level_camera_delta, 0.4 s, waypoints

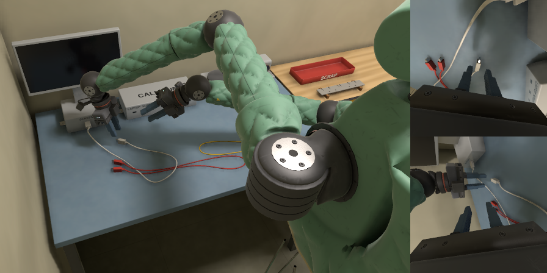R -159 875 1026, -83 55 -8, 53 83 18, 34. L -288 979 1051, 26 96 -6, 22 0 97, 28. Base. Camera 1042, 3 69 73, 100 -5 0

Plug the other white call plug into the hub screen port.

R500500500 L502545499501498500500 B500500500
